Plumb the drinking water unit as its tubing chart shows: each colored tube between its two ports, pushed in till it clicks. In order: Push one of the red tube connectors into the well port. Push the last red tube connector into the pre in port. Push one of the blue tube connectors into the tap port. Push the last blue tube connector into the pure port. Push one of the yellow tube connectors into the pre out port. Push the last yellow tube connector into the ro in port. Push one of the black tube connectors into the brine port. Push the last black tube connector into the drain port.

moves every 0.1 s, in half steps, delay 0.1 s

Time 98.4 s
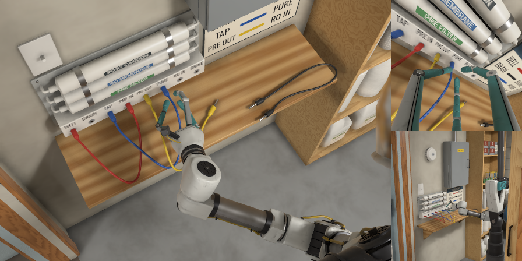C565 R485801409478536591594482530026t500481700i517510700m483510700e578808312

R567502514480546485500
R567502514480546485500
R568502516480544485500
R568502516481544487500
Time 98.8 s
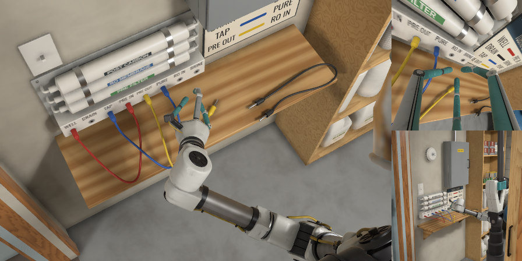C565 R498803412504547588597477508026t500481700i517510700m483510700e568807312

R566508515481544487500e447480523
R562512516483544486500e444478521
R551526517484542488500e438480508
R538544516484538488500e435480501
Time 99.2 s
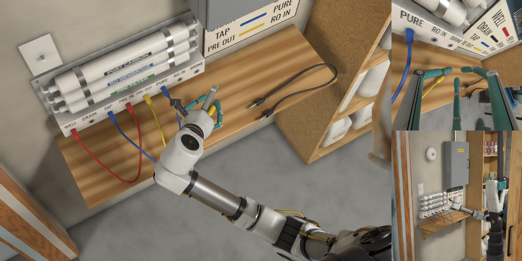C565 R511805414528554579594469487026t500481700i517510700m483510700e559804314

R519560513486532489500
R500570509490526491500
R482566499492520492500
R467554489494514496500
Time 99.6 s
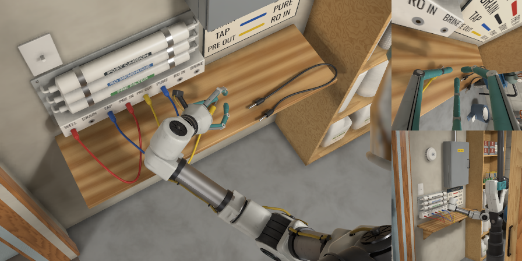C565 R516814416546558567588462472026t500481700i517510700m483510700e549801315

R458538479497508497500
R454522475
R461510476
R470504481
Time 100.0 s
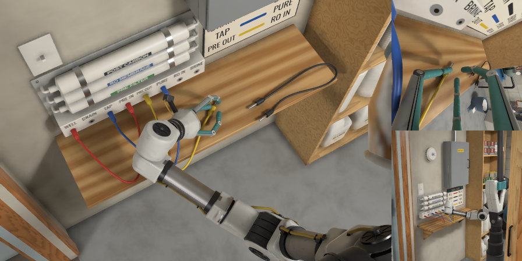C565 R511821414552559562585459467026t500481700i517510700m483510700e542798314

R481500487
hold
Rt500501500
hold
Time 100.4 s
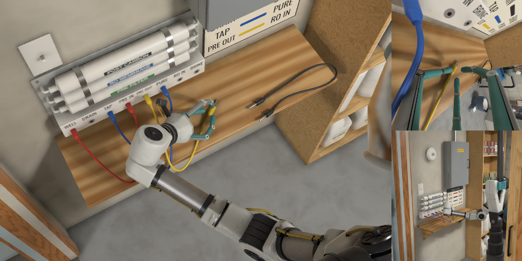C565 R507822412552559562585459467026t500481700i517510700m483510700e540798313

hold
R503500501500498500500
R506504504500496500500
R511510510500492500500
R513514514500490500500t500499500
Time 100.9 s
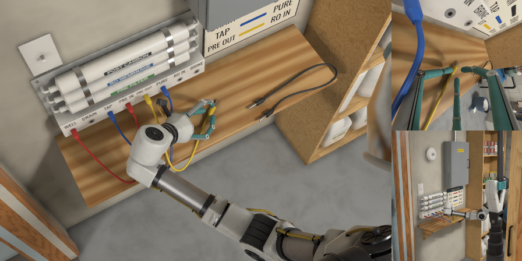C565 R507823412551559563586459469025t500482700i517510700m483510700e540798313

R513518514500490500500
R509518511
R507514506
R503510503t500500499
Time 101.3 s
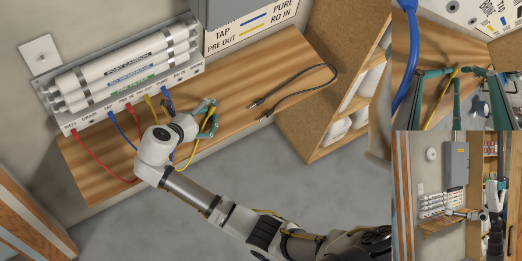C565 R509826415548559565587459473026t500481700i517510700m483510700e544800313

R502506499
R502504499t500503500i497498500m503498500
R501504497t500506501i495497500m505497500
R501504497t500504501i495497500
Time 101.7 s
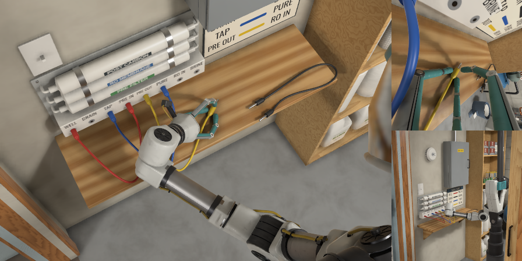C565 R510827415548559565587460473022t500483699i515509700m485509700e544800313

R499504498t500504501i495497500m505497500
Rt500503499i495497498m505496498
Rt500507497i491495496m510493496
Rt500508498i492495497m510492496
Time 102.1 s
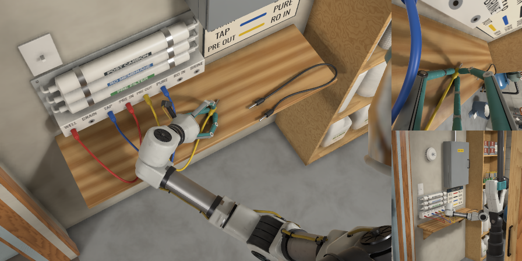C565 R509828415548559565587460473012t500488699i509505699m488509700e544800313

R501502497t500507498
hold
R501498497
R501494497e506500508
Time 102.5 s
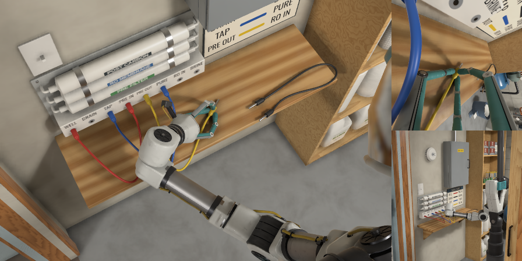C565 R509828415548559565587460473011t500488699i508505699m489509700e544800313

R501486497e504498509
R501476497
R499468498t500505499i497498499m507494498
R499466498
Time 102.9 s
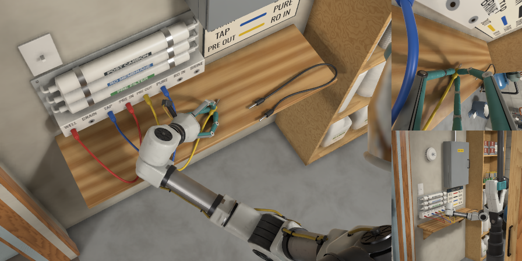C565 R510826415548559565587459473010t500488699i507504699m489509700e545800314

R497472499
R499478498m507494497
R499486498
hold
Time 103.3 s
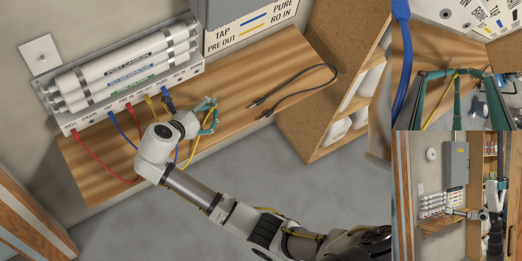C565 R510822415547559565587459473010t500488700i507504699m488509700e544799314

hold
hold
hold
R501492493500496500500
R504486489500492500500
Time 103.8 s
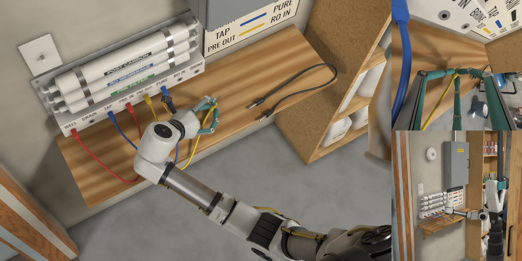C565 R510821415548559565587459473010t500488700i507504699m489509700e544799314

R510476483500484500500
R514464476502476499500
R519454470502466499500
R523446463502460499500
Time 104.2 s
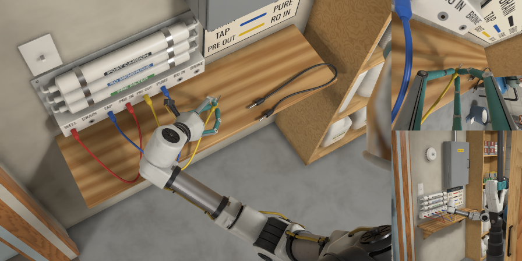C565 R511818413541559569590460482010t500488700i507504699m489508700e548802312

R524440461500456500500e585530475
R526438460500454500500
R524438461502454499500
R521442464502454499500
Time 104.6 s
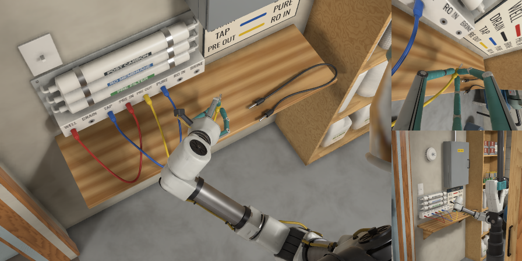C565 R514809408522559577591460504010t500488700i507504699m489508700e562807308

R512452473502454499500
R499462483501454497500
R481480497501454497500e566502515
R466492508502454499500e561496523
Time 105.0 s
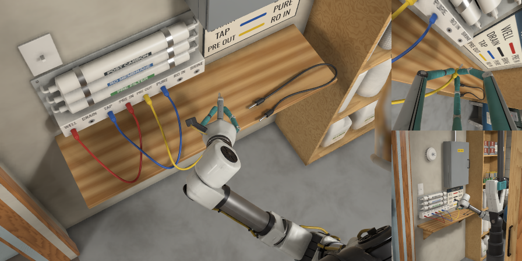C565 R514801404502558581587459527010t500487700i507504699m489508700e574809305

R453504518500452500500e558494531
R447510523500452500500e552490534
R447514528500454500500
R449514527500458500500t500507498i496497499m508494497
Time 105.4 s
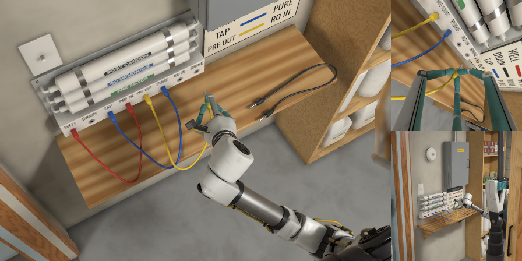C565 R505802407481558579577459549010t500487700i507504699m489508700e583809310

R457512526500464500500t500508497i495497498m509494496
R463510521501470502500m510493496
R474508516501480502500
R484504509t500505499i497498499m506494498
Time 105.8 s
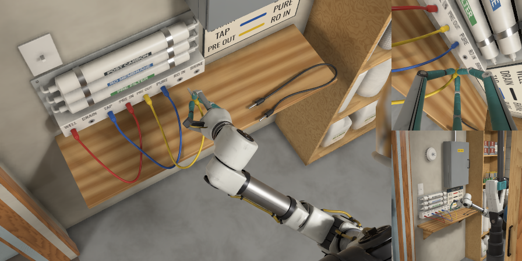C565 R497805411466558574566458563009t500488700i507503699m489509700e588807315

R491502504
R496500500500498500500
Rt500506498
hold
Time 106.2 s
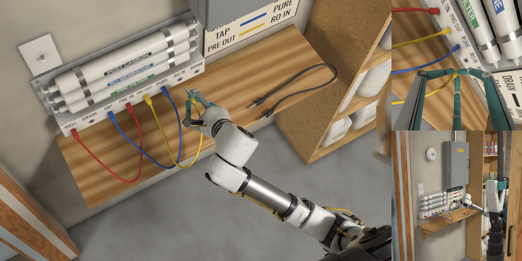C565 R496806412464558573564459565010t500487700i507503699m489508700e589806316

hold
hold
hold
R499496498
R497496503
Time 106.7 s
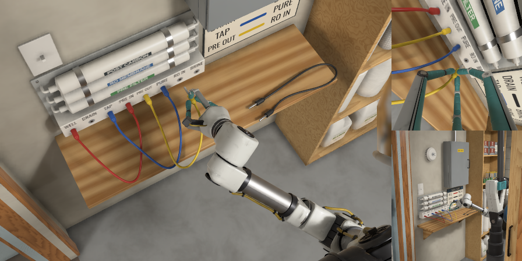C565 R496806412463558573564459565010t500488700i507503699m489508700e589806316

R494496507
R491496510
R491496510
R491496510e498494516
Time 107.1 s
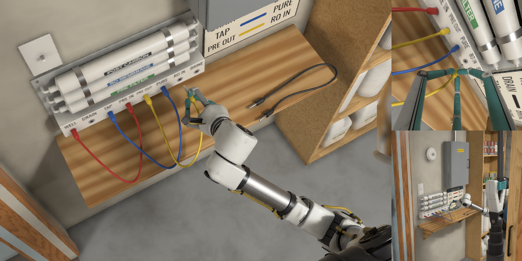C565 R495805414464558573564459565010t500488700i506503699m489508700e588806317

R491498510
R491498510
R491496510
R491496510
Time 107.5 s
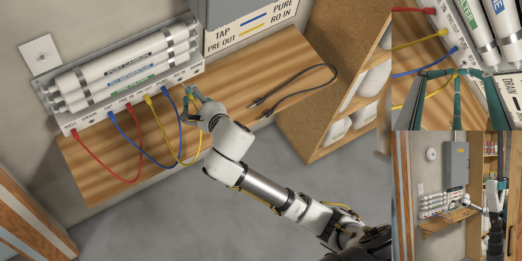C565 R494805416464558573564459565010t500488700i506503699m489508700e587805319

R493500510
R496504511
R496504511
R496502511497500499500
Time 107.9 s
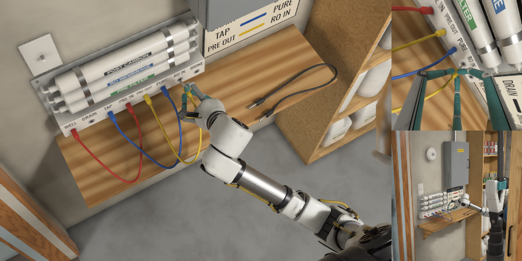C565 R493806418464558573564459565010t500488700i506503699m489508700e586805320

R493496510494500496500
R493492510493500494500
R491490510491500495500
R491490510491498495500
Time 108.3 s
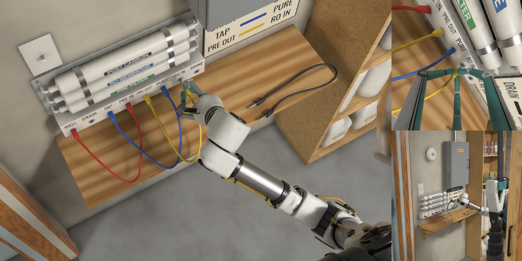C565 R492806420465561571563459566010t500488700i507503699m489508700e584804323

R491490510491500495500
R493492510
R494494507497500497500i498499499m507493497
Rt500507498m508493497
